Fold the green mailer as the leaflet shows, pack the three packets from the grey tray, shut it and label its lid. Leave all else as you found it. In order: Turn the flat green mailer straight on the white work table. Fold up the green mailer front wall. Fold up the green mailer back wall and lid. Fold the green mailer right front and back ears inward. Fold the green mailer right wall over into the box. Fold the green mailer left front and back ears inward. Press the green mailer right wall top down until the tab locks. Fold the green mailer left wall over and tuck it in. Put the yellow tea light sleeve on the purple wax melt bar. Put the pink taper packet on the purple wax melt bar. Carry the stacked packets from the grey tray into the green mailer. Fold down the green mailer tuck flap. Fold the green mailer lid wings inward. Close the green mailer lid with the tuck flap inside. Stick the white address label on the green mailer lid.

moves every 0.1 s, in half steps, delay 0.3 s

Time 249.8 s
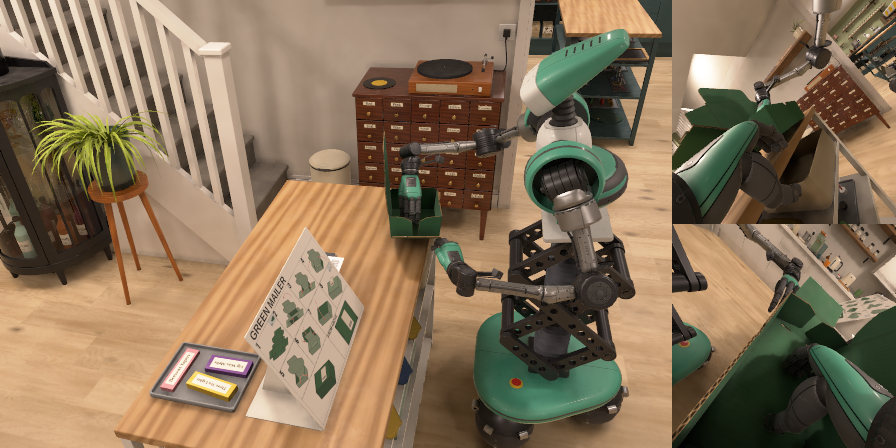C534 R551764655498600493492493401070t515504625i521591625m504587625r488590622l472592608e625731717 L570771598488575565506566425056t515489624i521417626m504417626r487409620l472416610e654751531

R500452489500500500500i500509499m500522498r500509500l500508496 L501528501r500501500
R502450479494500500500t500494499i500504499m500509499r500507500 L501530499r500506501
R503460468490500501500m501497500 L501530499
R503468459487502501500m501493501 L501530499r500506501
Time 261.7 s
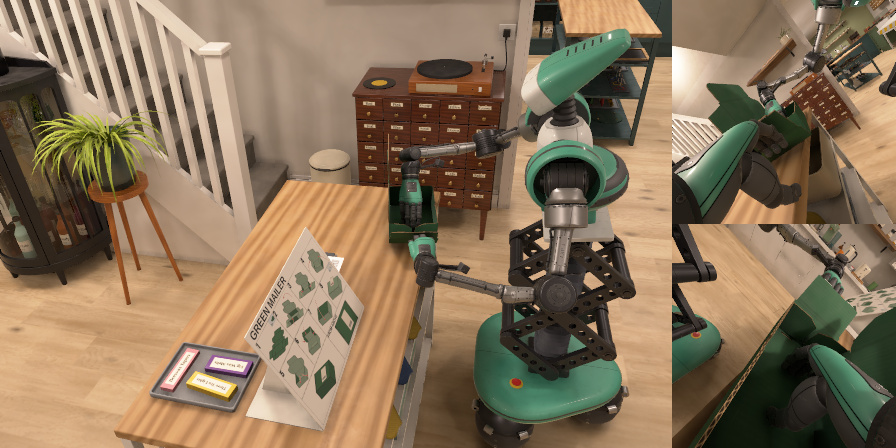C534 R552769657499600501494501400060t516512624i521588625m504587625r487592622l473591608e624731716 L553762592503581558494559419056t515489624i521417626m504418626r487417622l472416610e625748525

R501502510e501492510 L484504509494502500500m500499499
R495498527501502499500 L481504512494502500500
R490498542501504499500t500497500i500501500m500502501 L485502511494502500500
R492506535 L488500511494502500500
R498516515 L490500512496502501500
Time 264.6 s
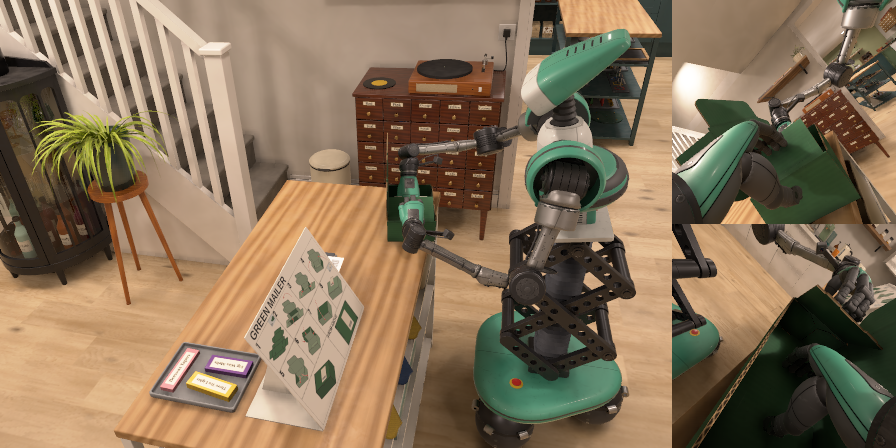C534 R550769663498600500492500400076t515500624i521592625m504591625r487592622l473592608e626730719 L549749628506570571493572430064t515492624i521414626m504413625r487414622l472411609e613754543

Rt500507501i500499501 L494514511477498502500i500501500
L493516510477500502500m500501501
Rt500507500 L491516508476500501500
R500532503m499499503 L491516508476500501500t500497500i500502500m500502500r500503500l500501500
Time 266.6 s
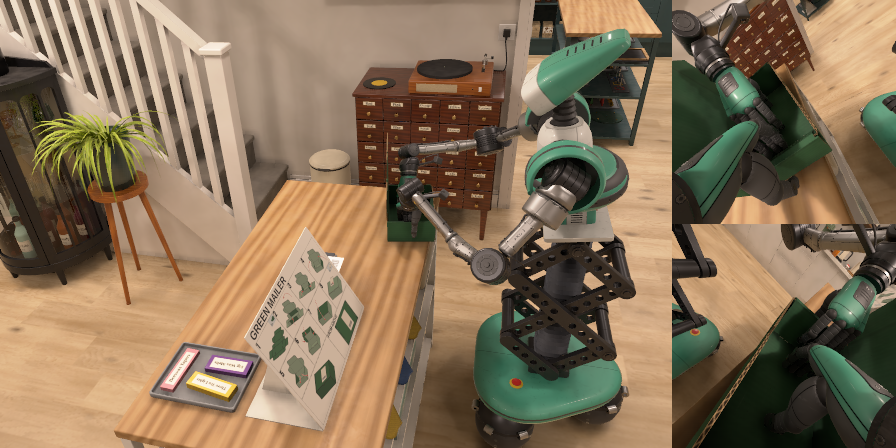C534 R551769663498600501492500400072t515504624i521591625m504591625r487592622l472592608e625730719 L548762630498599489491489401045t516479624i521421625m504419625r487422622l473421609e589740547

L496514493492500500500m500503500
L495516488492500500500
Rt501498501 L495516488496500498500l500501500
L493518487500500497500
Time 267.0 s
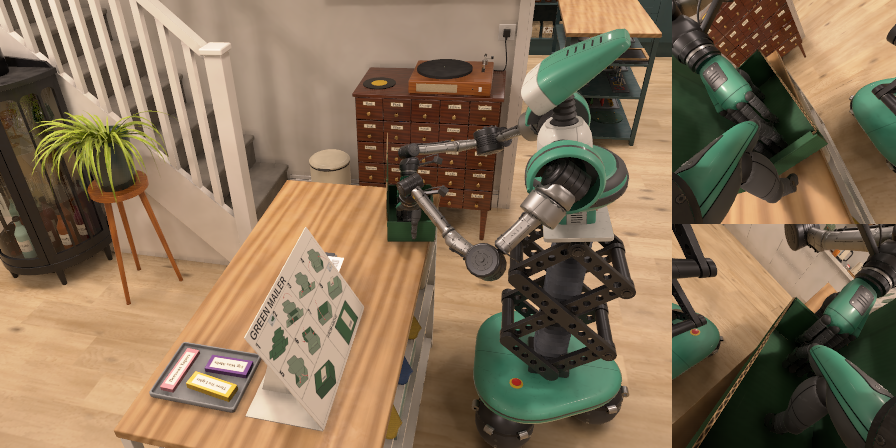C534 R551769663498600501492500400072t515504624i521591625m504591625r487592622l472592608e625730719 L547764629497598478491478403039t516475624i521422626m504421625r487423622l473425609e586738550

Rt501497500
Rt501496500m499500503 L495516488
hold
Rt501496500
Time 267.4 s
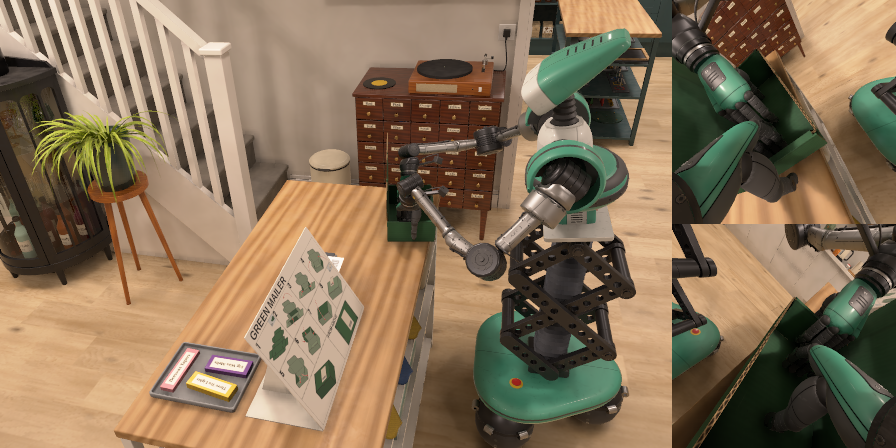C534 R551769663498600501492501400072t515505625i521591625m504592625r487592622l472592608e625730719 L547764628497598478491478403039t516475624i521421626m504421625r487423622l473425609e586738550

Rt501495499m500500502 L495516488
hold
Rt501495499
Rt501495499
Rt501494499m499501502
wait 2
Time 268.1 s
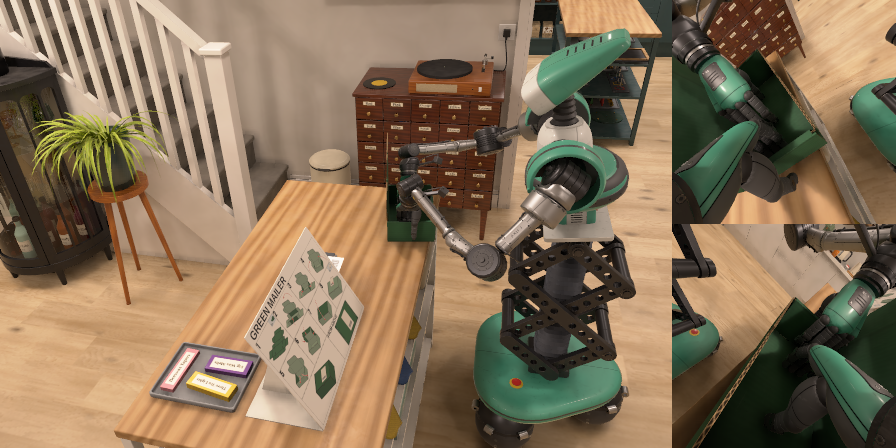C534 R550769663498600500491500400072t515504624i521591625m504591625r487592622l472592608e625730719 L547764628497598479491479403039t516475624i521421626m504420625r487422622l473426609e586738549

hold
Rt500499500
hold
Rt500500501
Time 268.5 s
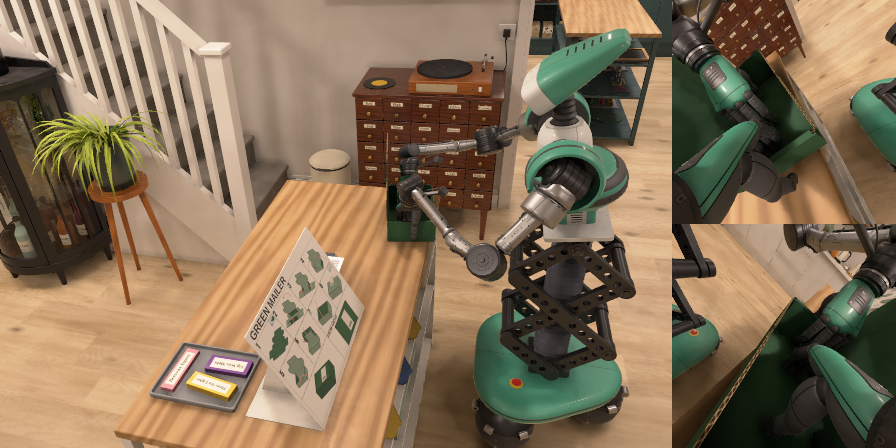C534 R550769664498600499491499400077t516499624i521591625m504592625r487592622l472592608e626730719 L547764628497598479491479403039t516475624i521421626m504420625r487422622l473426609e586738549

Rt500501501 L494510497t499501500i500506499r500501500l500499500
L497504508493500498500t499506501i500501500m500500501l500498500
Rt500502500 L497500511t500499500i500502500m500501500
L497498511t500494499i500503500m500501500r500501500
Rt499503500 L497498508r500501500
Rt499504501 L497498506t500495499i500504499m500502499r500501500l500501500
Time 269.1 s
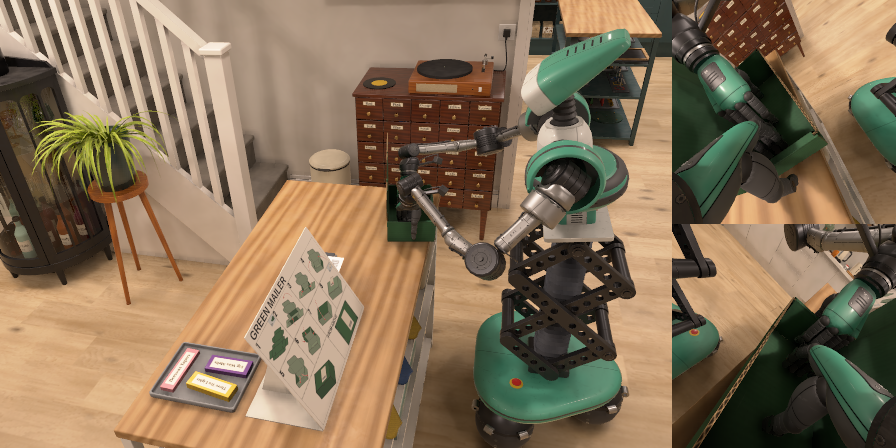C534 R550769663498600500491500400077t516499624i521591625m504591625r487592622l472592608e626730719 L547764629497597477491477403042t515478624i521422625m504421626r487423622l473424609e585738550

L497500500t500497500i500504500r500501500l500502500
Rt498505500 L497502497m500501500r500501500
L496506496t500498500i500503500r500501500l500502500
Rt498505500 L496506496i500504499m500502500r500501500l500502500
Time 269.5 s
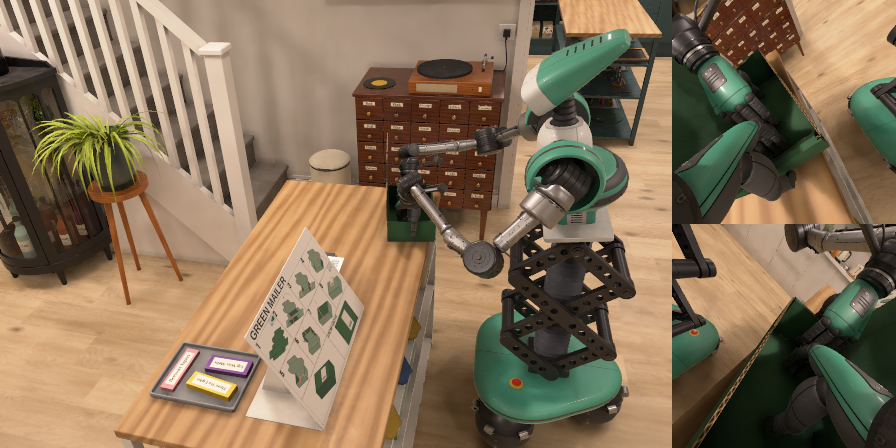C534 R550769664498600500491500400077t516500624i521591625m504592625r487592622l472592608e626730719 L547763630498597476491476403032t516470623i521424625m504424625r487424622l473424609e585738552

Rt498505500 L496508493t500498500r500502500l500502500
Rm498499502 L496508493i500504500
Rt499505501 L495508491i500504500
L495510491497500500500r500502500
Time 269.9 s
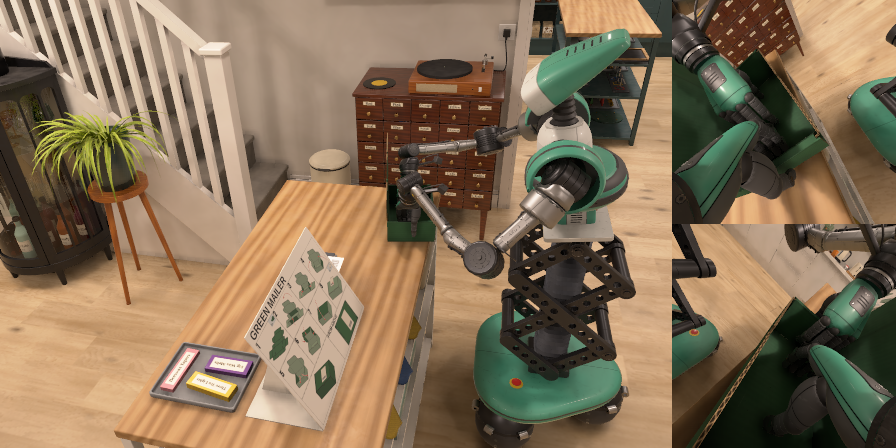C534 R550769664498600500491500400076t515501624i521591625m504592625r487592622l472592608e626730719 L547763629497597476491476403029t516468623i521425625m504424625r487425622l473427609e585738551

hold
hold
Rm499498502
hold
hold
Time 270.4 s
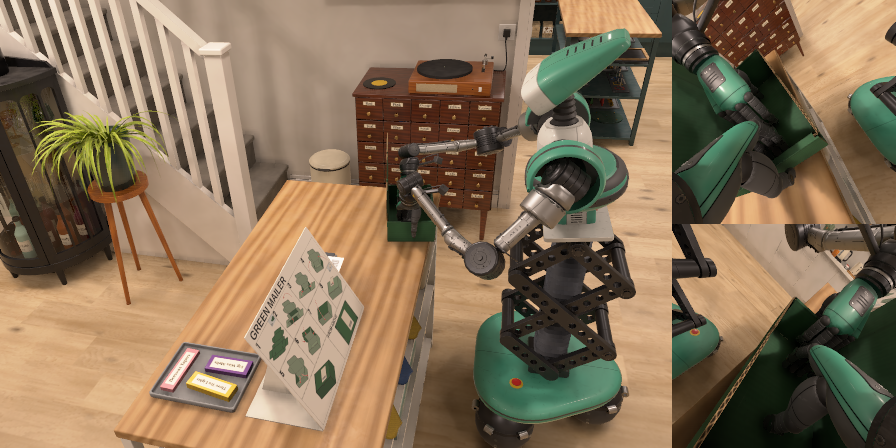C534 R551769664498600500491500400075t515502625i521591625m504592625r487592622l472592608e626730719 L547763629497597477491477403028t516467623i521424625m504424625r487426622l473428609e585738551

Rt499505500
Rm499498503 Lr500502499
hold
Rt500505500m499497503
Lr500501500
hold
Rm499497502 L495508491
R500534503 L495504491
R499536501 L495498491
L493496490
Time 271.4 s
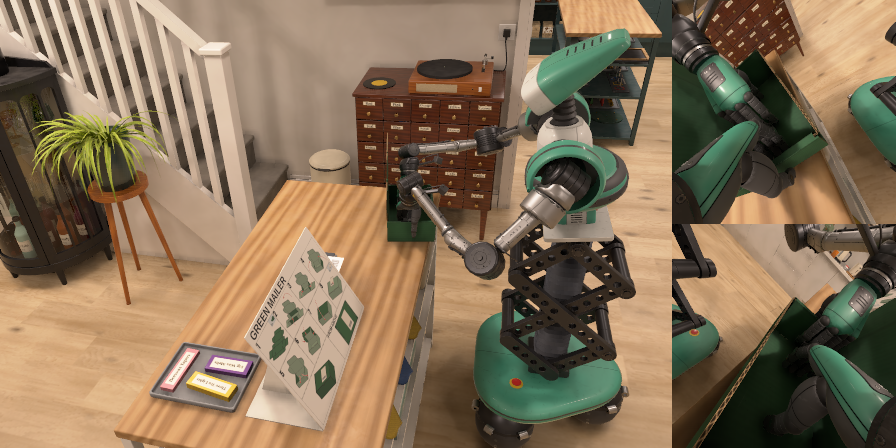C534 R551769664498600500491499400075t515502624i521591625m504592625r487592622l472592608e626730719 L547763629497597477491477403028t516467623i521424625m504424625r487426622l473428609e585738551

R500536503m499497502 L493496490
Rt499507501 L493496490
Lr500502500
hold
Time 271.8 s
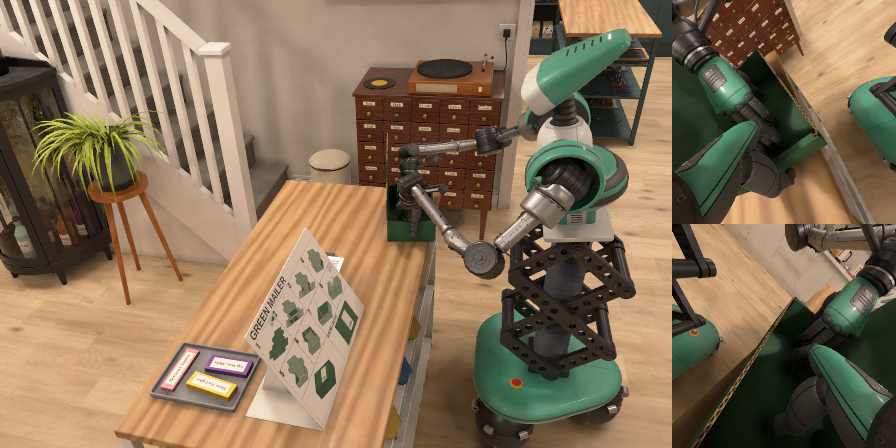C534 R550769663498600500492500400075t515501624i521591625m504592625r487592622l472592608e626730719 L547763629497597476491476403029t516467623i521423626m504423625r487425622l473428609e585737551

hold
Rm498496503
hold
hold
Rt499507500
hold
Rt499508500
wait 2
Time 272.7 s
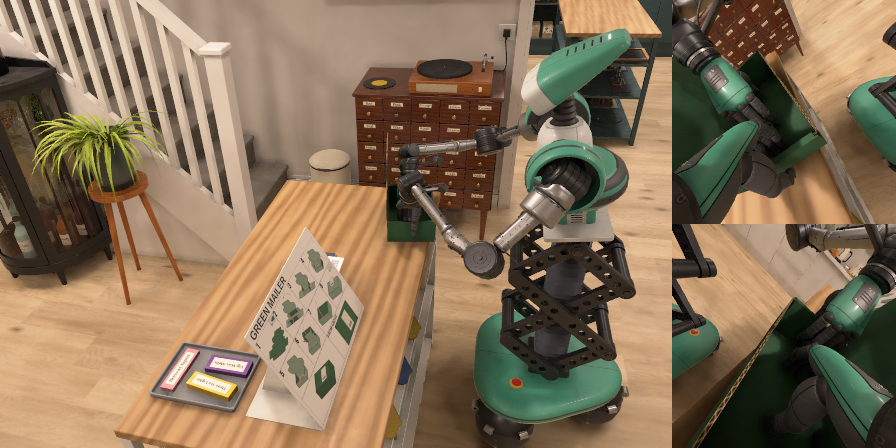C534 R550769664498600500492500400075t515502624i521591625m504592625r487592622l472592608e626730719 L547762628497597476491476403030t516467623i521422626m504422625r487424622l473428609e585737550

Rt499508501m498495502
hold
hold
hold
hold
Rm499495502
Rt499509500
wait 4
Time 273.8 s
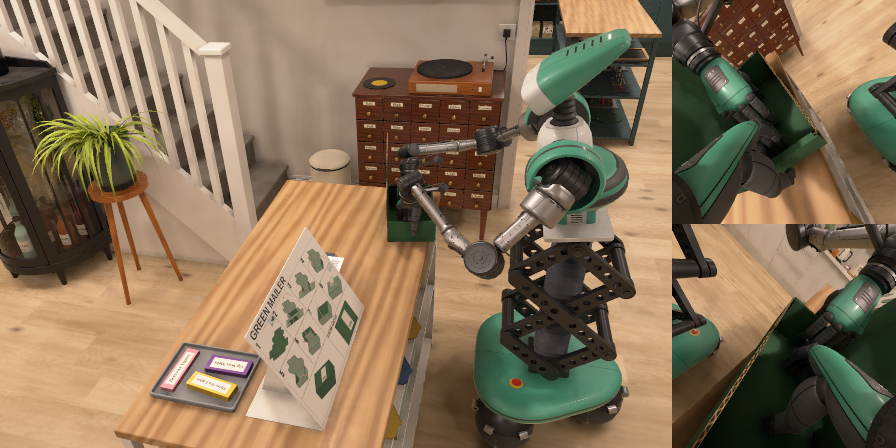C534 R550769664498600500492500400073t515503624i521591625m504592625r487592622l472592608e626730719 L547762628497597476491476403030t516467623i521422626m504422625r487424622l473428609e585737550

hold
Rt499505501
hold
Rt499503501
hold
Rt499502500
hold
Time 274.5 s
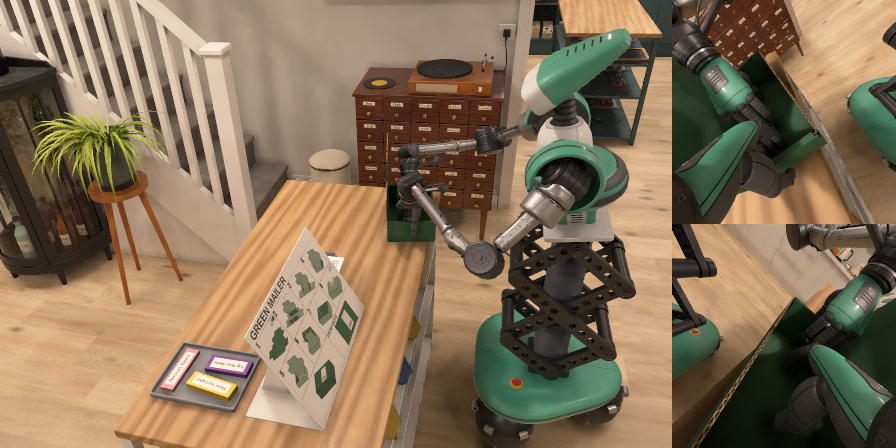C534 R550769663498600501492500400071t515505625i521591625m504592625r487592622l472592608e625730719 L547762628497597476491476403030t516467623i521422626m504422626r487424622l473428609e585737550

Rt499501500
Rt499501500
Rt499500500
hold
Rt499499500
hold
Rt499499500
Rt499498500
hold
hold
Rt499497500m498497503
hold
Rm498498503
Rt499496500
hold
Rm499499502
hold
Rt500495499m499500502
hold
hold
Rt499494499m498501502
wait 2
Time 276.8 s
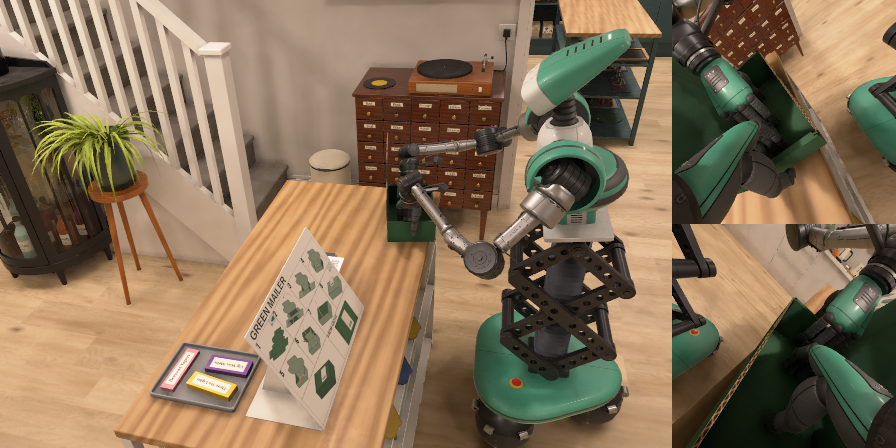C534 R550769663498600500492500400072t515504624i521591625m504590625r487592622l472592608e625730719 L547762628497597476491476403030t516467623i521422626m504422626r487424622l473428609e585737550

hold
Rt500494500m499502502
Rt500493500
hold
R501538507 L496504501497498494500t500503500i500506499r501501499l500499500
R501540507m498502503 L498506510496496490500t499511501i500502500m501501500r501499499l500495500
Ri500500501m498502503 L499512514496496484500t499517501i500499500m500499500r500496500l500492500
R500540506m498503503 L501518516495496483500t500515501i500497500m500497500r500496500l500493500
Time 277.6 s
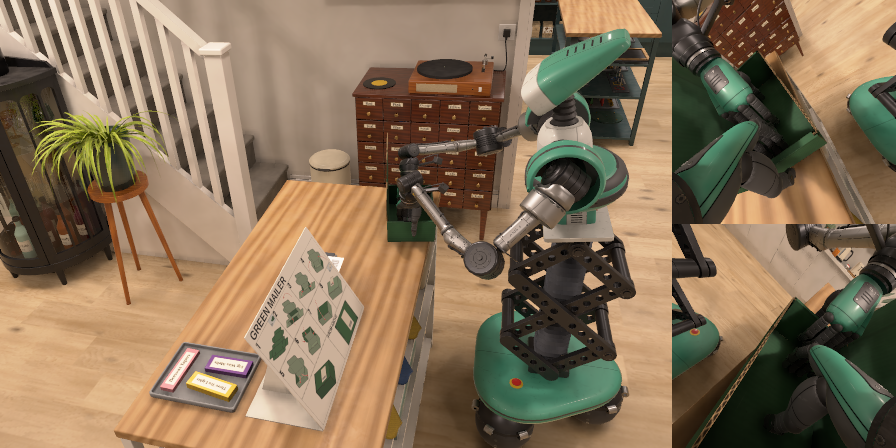C534 R550769663498600501492500400074t515502624i521591625m504591625r487592622l472592608e625730719 L547762628497597476491476403030t516467623i521422626m504422626r487424622l473428609e585737550

Rt500499500 L497520511496496487500i500497500l500495500
Rt500500501 L497520508497498491500m500496500
Rt500502501 L498514507t500501500m500495500
L498508504t500497500i500502500m501499500r500502500l500502500
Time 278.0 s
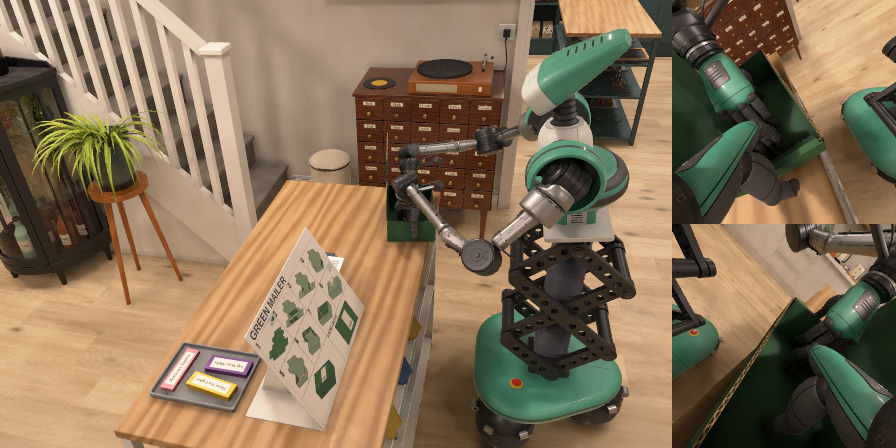C534 R550769663498600499492499400079t515498624i521591626m504591625r487592622l472592608e626730719 L548763630507596474491475404046t515484624i521421626m504424625r488421622l473419609e584737554

Rt501504500 Lt500494500i500505500r500505500l500505500
Rt501505500 L497504503i500505500m501500500
Rt501506500i500500499 L497502500t500495500i500506500r500505500l499505500
Rt501507500 L496502496t500496500i500506500r500505500l499505500
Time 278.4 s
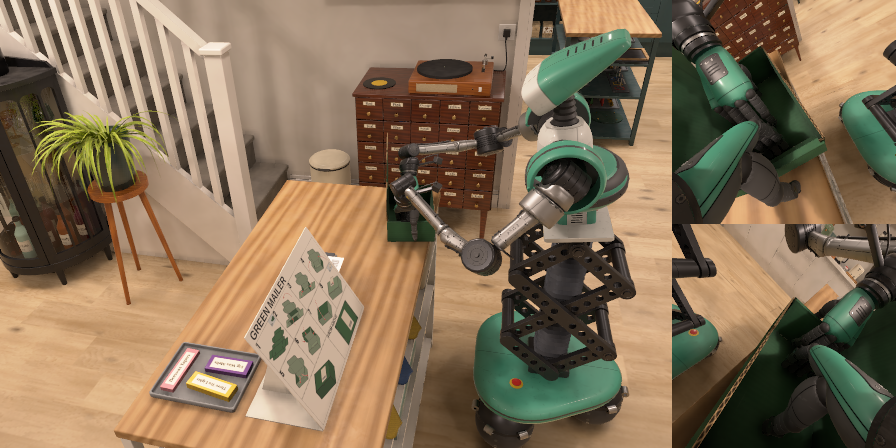C534 R550769663498600499492499400079t514497624i521592626m504591625r487592622l472592608e626730719 L548765630510596474492475404047t515484625i521421626m504424625r488422622l473419609e584738555

Rt501508501 L496500493t500496500i500501500r499500500l500505500
R501540501t501508501 L496500490t500496500r500499500l500505500
Rt501509501m497501503 L496500487t500495500i500501499l500505500
Ri500500501m497500503 L493502487t500495500l500505500
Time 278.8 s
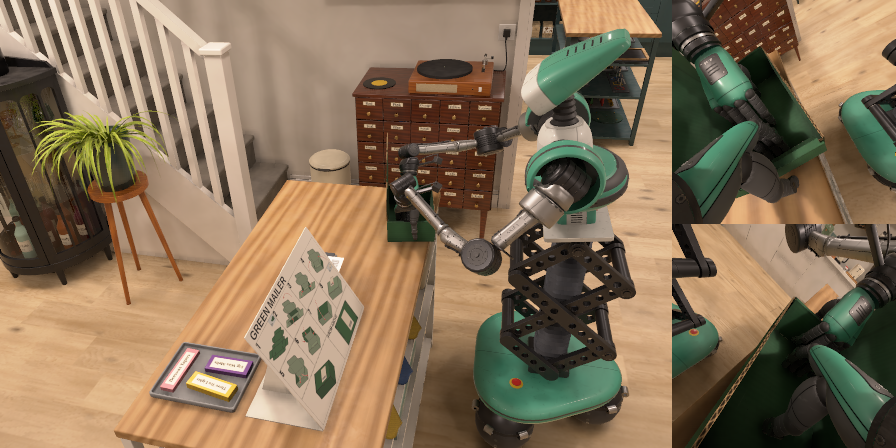C534 R550769664498600499492499400079t515498624i521591625m504593625r487592622l472592608e626730719 L548765630509596474491475404039t515478625i521425626m504424625r487426622l472426609e584738555

Rt502510501 L492502486t499495500i500502500m500501500r500501500l500501500
Rt502511501 L492502486t499495500i500501500m500501500
Rt502511501i500499500m497499503 L492502486t500496500m500501500r500501499l500501500
Rt502512501 Lt500496499i500501499m500501499l500501500
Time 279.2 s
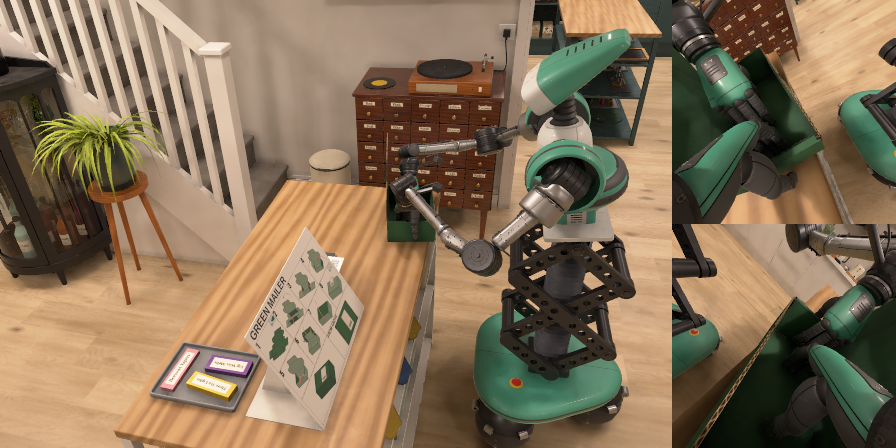C534 R550769664498600500492499400079t514499624i521592625m504593625r487592622l472592608e626730719 L549764629509596474491475404036t516472625i521422626m504421626r487422622l472430609e584737554

Rt502513501 Lt500496499i500501499m500501499r501501499
Rm497498503 Lt500497500i500500499r501501500l501501500
Rt502512501 Lm500501500r500501500l501501500
L493504493t500499500i500501500m500501500r500501500l500501500
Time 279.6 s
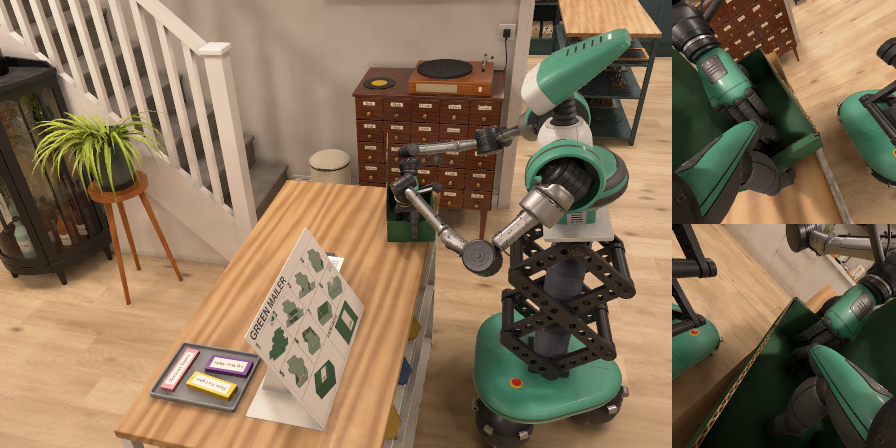C534 R550769664498600500492499400077t514500624i521592626m504593625r487592622l472592608e626730719 L548764628509596474490475404034t515467624i521419626m504417626r487419622l472427609e584737553

Rm498498503 Lt500498500m500501500r500501500l500500499
Lt500498500i500501501m500501500r500501500
Rm498498502 Lt500498500i500501500m500501499r500501500
Lt500498500i500501500m500501500r500501500l500501501
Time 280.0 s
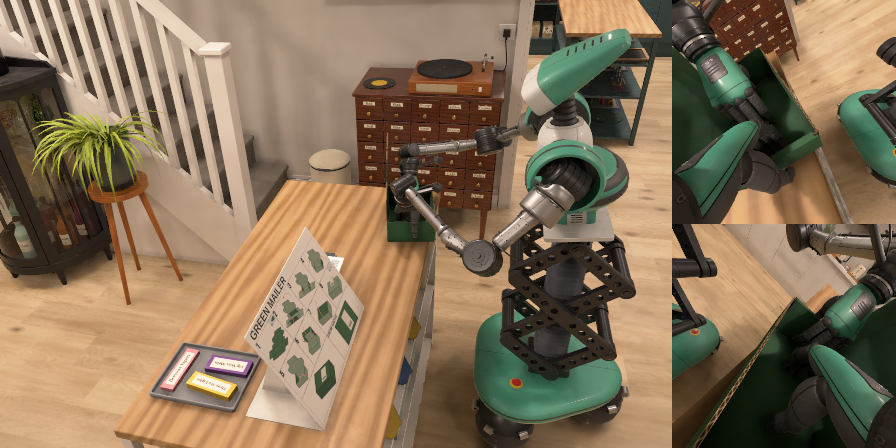C534 R550769664498600500492500400073t515504624i521591626m504592625r487592622l472592608e626730719 L548764627509596474490475404034t515464624i521417625m504415626r487417622l472425609e584737553

R500542503t501507500 Lt500498500i500499500m500501500r501500500
Lt500498500i500500501m500501500
Lt500498500i500501500m500501500l501500500
Rt501506501 Lt500498500i500499500l500499500
Lt500498500m500501500r499500500
Rt501505501 L494506500498500504500t499521500i500511499m500512499r500509500l500499500
L496508504498502510500t500529500i500507500m500508500r500505500l500496500
Rt501504500 L497510508500502511500i500506500l500493500
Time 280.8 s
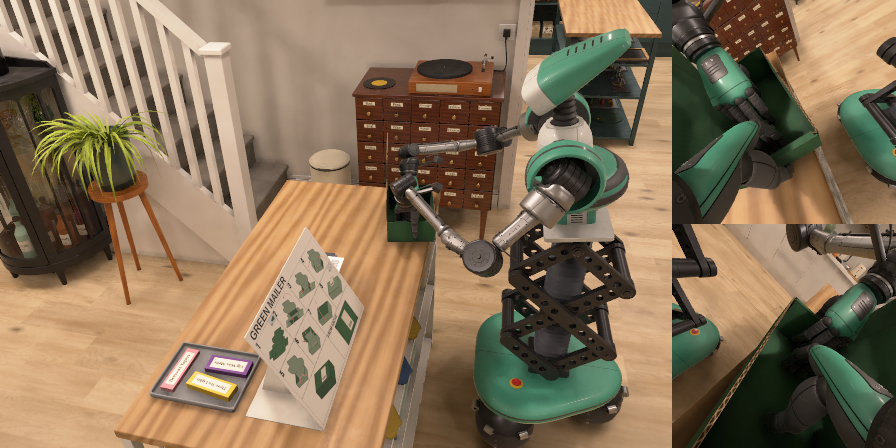C534 R550769663498600500492500400072t515504624i521591626m504592625r487592622l472592608e625730719 L548764627509596474491475404031t515460624i521414626m504414626r488415622l473422609e584737552

Rm499498503 L494512508m500505499
L494512508500500503500t500504500m500503499r500499500
Rt501503500 L494510505i500501500r500498500
Ri499501499 Lt500494500r500505500l500505500
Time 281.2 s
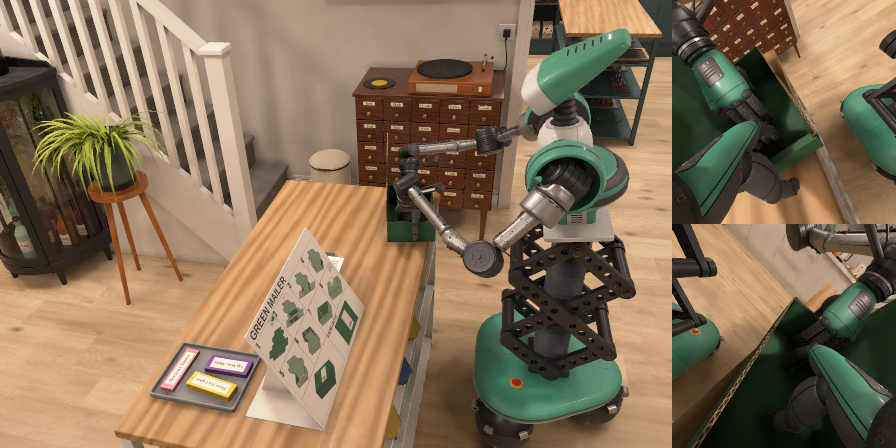C534 R550769663498600501492501400072t515504625i521591626m504592625r487592622l472592608e625730719 L549764628504596474491474404051t515484625i521419625m504419626r488419622l473418610e584738552

Rt500503500 L494506500t500488500m500499501r500512500l500510500
Ri500501500m498499502 L493506496t500493499i500504499m500501500r500507500
L493504493r500502499
Rt500502501i501500501 L493504487t500497499i500507500m500505500r500502499l500504500
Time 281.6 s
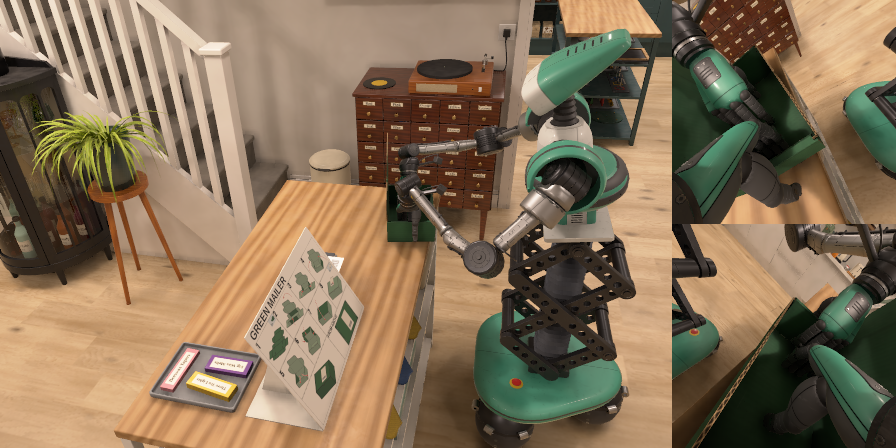C534 R550769663498600500492500400072t516504624i521591626m504591625r487592622l472592608e625730719 L548765629502597474491475404052t515488625i521421625m504422625r488419622l473415609e585738552

Ri500499500 L493504487r500502499
L494504484r500501500
L494504484m500506499
Rt500501500 L494504484
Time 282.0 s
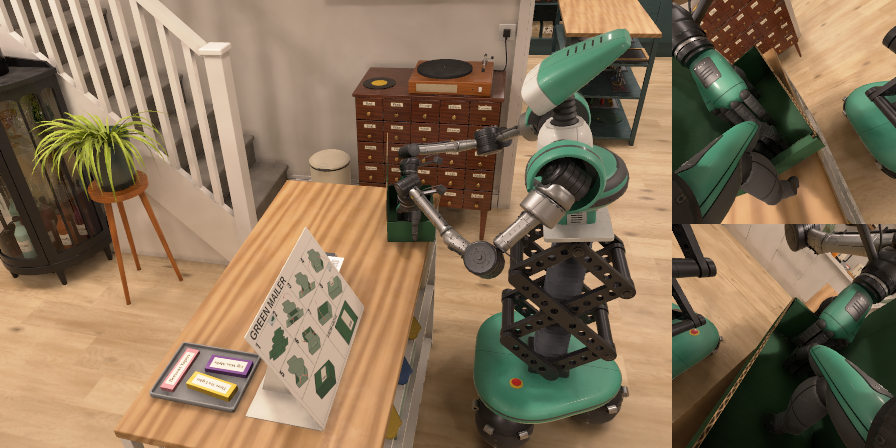C534 R550769663498600500492500400073t515504624i521592625m504592625r487592622l472592608e625730719 L548765629502597475491475404043t515479624i521421625m504420625r487422622l473425609e585738552

Rt499500500 L492504486r500501500
L493502487
Rm499499503
Rt500499500
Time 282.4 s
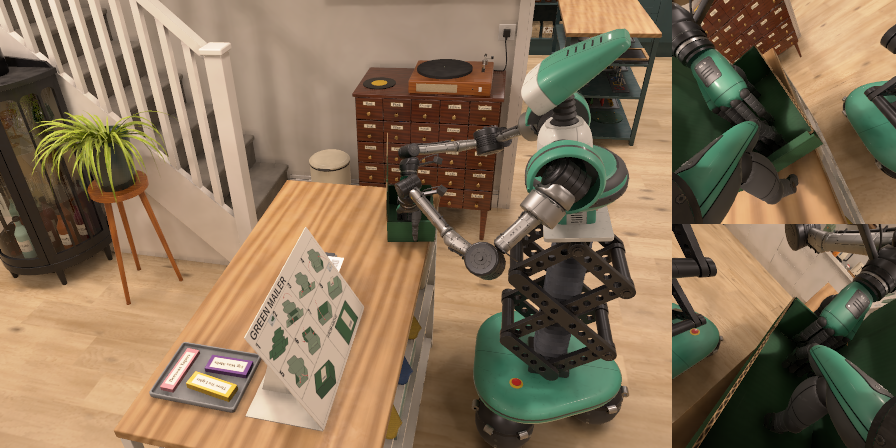C534 R550769663498600501492500400072t515504625i521591625m504591625r487592622l472592608e625730719 L548765627502597475491475404041t515477623i521421626m504420626r487421622l473427609e585738550

Rt499499500
hold
Rm498500503
Rt499499500 Ll500500499
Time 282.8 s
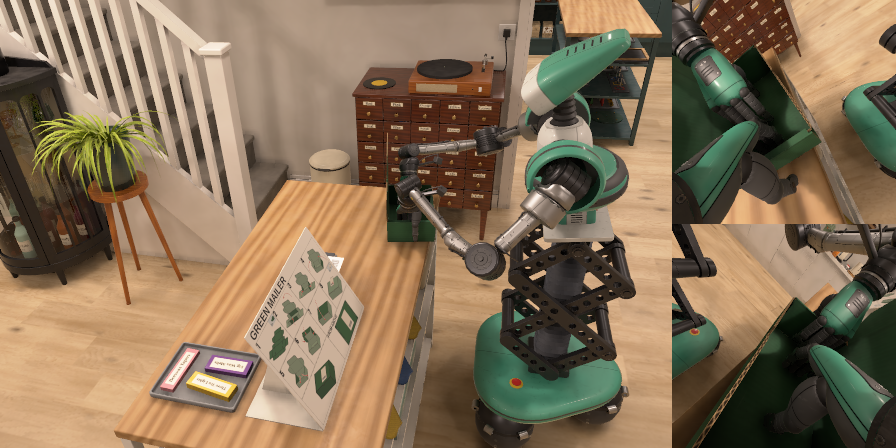C534 R550769663498600500492500400072t515504624i521591625m504591625r487592622l472592608e625730719 L548765627502597475491475404042t515477623i521421626m504420626r487421622l473427609e585738550

Ll500500499
Ll500501500
Rt499498500
Rm498501502
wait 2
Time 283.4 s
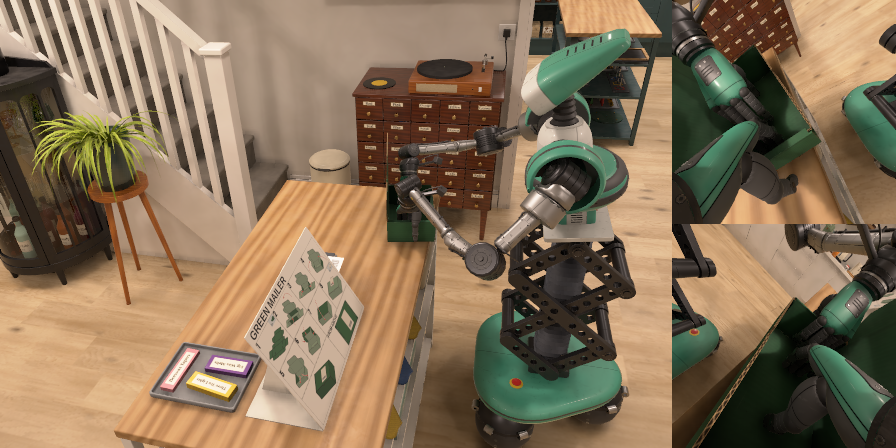C534 R550769663498600500492500400073t515503624i521591625m504591625r487592622l472592608e625730719 L548765627502597475491475404041t515477623i521421626m504420626r487421622l473427609e585738550

Rm498502503 L493504490
Rt498498500 L492504488
Rt498497500 L492506486
L492506483
Rm499502503 L491506481
L491506481l500501500
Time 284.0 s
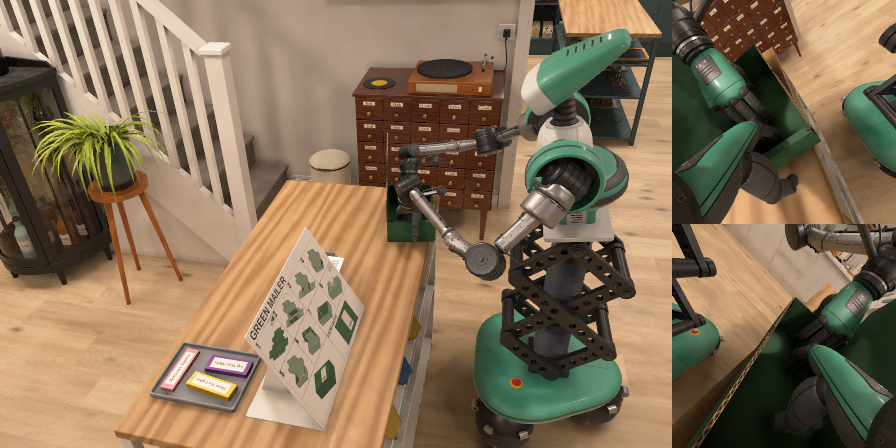C534 R550769663498600500492500400073t515503624i521591625m504591625r487592622l472592608e625730719 L548765626502597475491475404042t515477623i521420626m504420626r487421622l473427609e585738550

Rt499496500 L491506481t500499500i500509499m500507499l500501500
L492506483t500497500l500501500
L492504483t500496500i499509499m500507499
Rt498495499 L492504483t500496499i499510498r500502499l500501500
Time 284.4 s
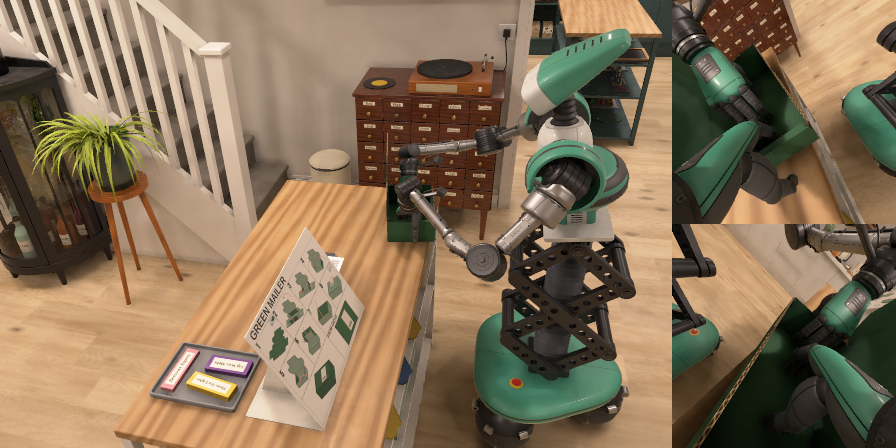C534 R550769663498600500491500400072t515503625i521591625m504591625r487592622l472592608e625730719 L548765625502597475491475404041t515477623i521421626m504420626r487421622l473426609e586738548

Rm499503502 Lt500496499i500512498
Lt500496499m501509498
L492506486t500497499i500513498r501502500l500502500
Lt500497499i499514498m500510498
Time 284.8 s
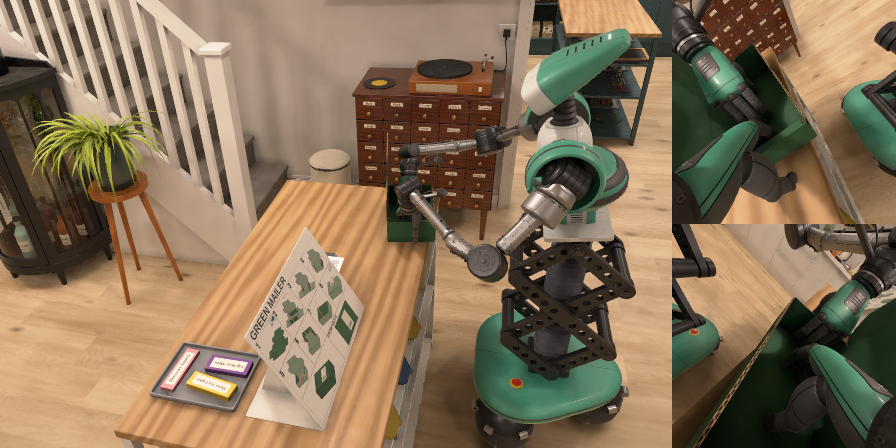C534 R550769663498600500491500400072t515504625i521591625m504591625r487592622l472592608e625730719 L548765624502597475490475404038t516473623i521420626m503419626r487420622l473424609e586738547

Rt499495500m498501503 Lt500496499i499514498r500502500
Rm498499503 Lr500502500
Rt501499500 Lt501496499i500514498m501509498r500503500
Rt502501500m499496503 Lt501496499i500514498m501509498l500502500
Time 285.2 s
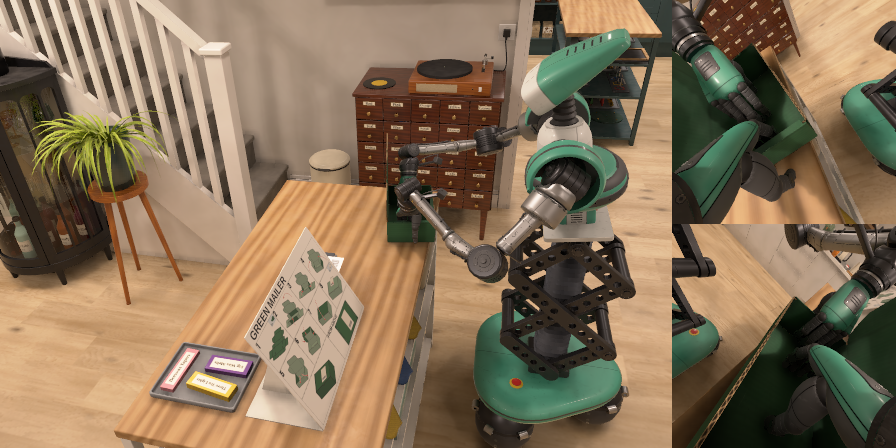C534 R550769663498600500491500400077t513501624i521592625m504594625r487592622l472592608e625730719 L548765623502597475491475404033t516469622i521421625m504420626r488420622l473424609e586738547

Rt503503501m499495503 Li500514498r500503500
Rt503504501m499493503 Lt500494498i499518497m500512498r500503500
Rt503505501 Lt500493498i499518497m500512498r500503499l500502500
Rt503505501m499490502 Lt500493498i500519497m500513498r500504499
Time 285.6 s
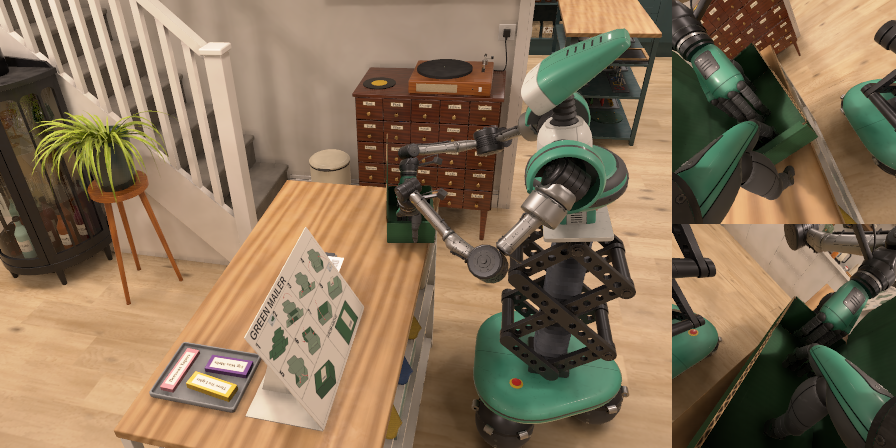C534 R550769663498600499492499400082t513497624i521591625m504597625r487592622l472592608e626730719 L548765623502597475491475404026t516464621i521423625m504422625r488422622l473426609e586738547

Rt503505501m499488502 L493502493t500501501i500514497m501509498r500502500
Rm499486501 L492502497t500505502i500512497r500501500l500501500
Rt502505500m500485501 L490502501499500501500t499507502i499510497m500506498r500501500
Rt501505500m501485501 L490502504500500503500t500497499i499513497m500507498r500502500l500501500
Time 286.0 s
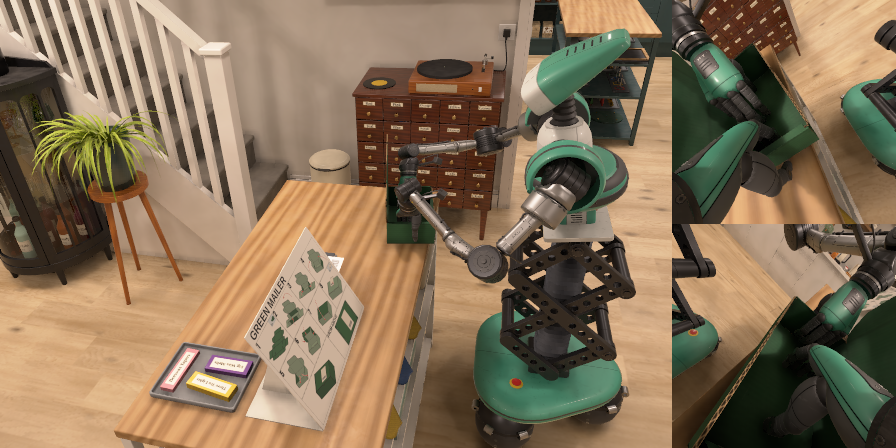C534 R550769663498600499492499400081t514499624i521591625m504599626r487592622l472592608e625730719 L548766623502597475491475404015t517457619i521428626m503427626r488426621l473428609e586738547

Rm501485501 L490502507503500503500t500496498i499511497l500501500
Rt500506501m501484502 L488502508t502487495i500515496m500508498r500503500l500502500
L488502508501500501500t501494497i500511497m500505498
Rt500507501m502483502 L487502509500502503500t501489495i500512496m500504498r500503500
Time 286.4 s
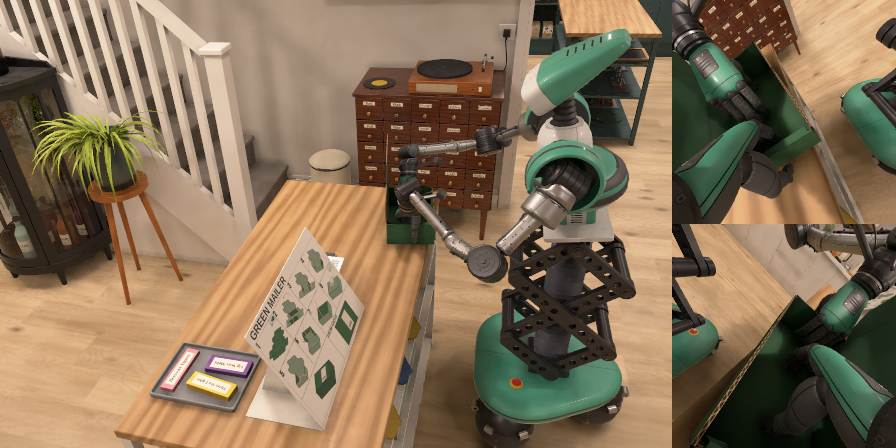C534 R550769663498600500492500400078t516500624i521591625m503596625r487592622l472592608e625730719 L547766623501597474491475404015t516461620i521432625m504431625r488428621l473429609e586738547

Rm502483501 L487502512501502504500t501487494r500503500l500502500
Rt500509501m502482501 L485502514503500503500t501481491i499515495m500507499r500503500
L487504515503500503500t500480490i499514496r500503499
Rt499510501m502481501 L487504518t499478489r500503499l500502500
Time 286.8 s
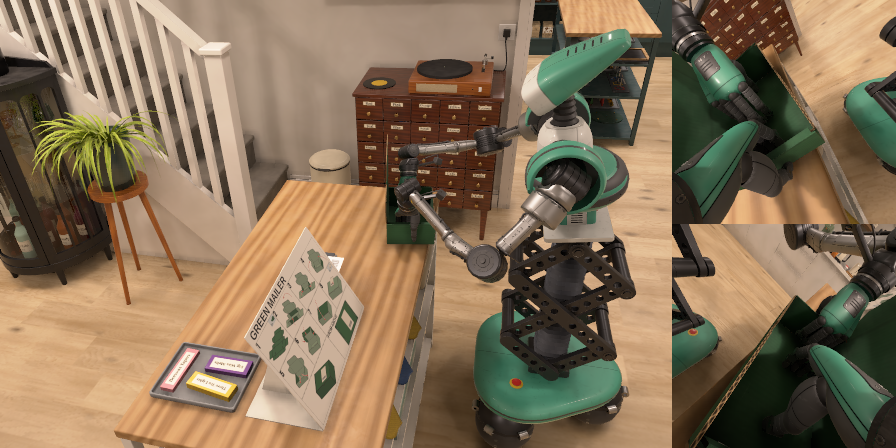C534 R550769663498600500491500400079t516499624i521591625m503595625r487592622l472592608e625730719 L547766624500597476491476403007t518458619i521437624m504436623r488431621l473430609e586738548

Rt499510501 L488506517501500501500t499476488i499514496m501505499r500503500
Rt500510500 Lm501506499
Rm501494501 Lt499474487r500502500l500501500
Rm501498502 Lm500505499r500502500l500501500
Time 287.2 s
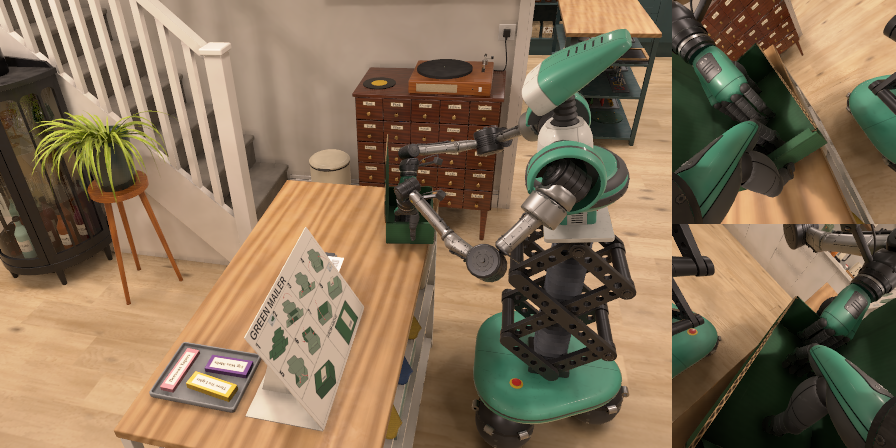C534 R550769663498600500491500400074t515500624i521591625m504587625r487592622l472592608e625730719 L545766626498597477491477403006t519460621i522440624m504439623r488435620l473432609e586738549

Rm501500502 Lr500502500l500501500
Ri501500501m501502502 Lr500502500l500501500
Rt500506501m501504502
Rm501505502 Lt499473486r500502500l500501500
Rt500504501m500507502
Rt500502500m500508502
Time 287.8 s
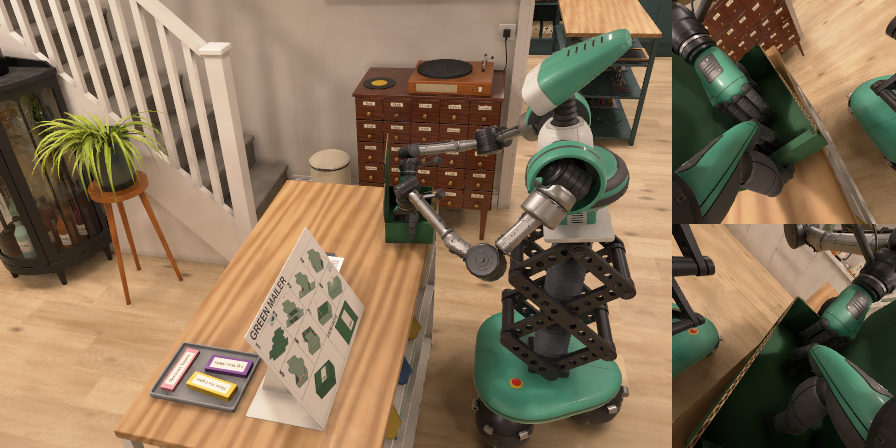C534 R550769663498600501491501400067t515505624i521592625m504582625r487592622l472592608e625730719 L545766627498597478491477403005t519461621i522441624m504440624r488439621l473435609e586738550

Rt500501500i501498500m500509502 L491506508501500501500t498477489i499511496m500503499r500502500l500501500
Rt500500501m500511502 L491506505508502512500t497484493i499507498m500501500r500501500
Rt500499500i501497500m500512502 L491506505515504522500t496488495i499504499m500500501
Rt500498500m500514502 L491504503520506528500t495491497i499503500m500499501
Rt500497500m500515502 L490504501522506529500t496493498i500502500l499500500
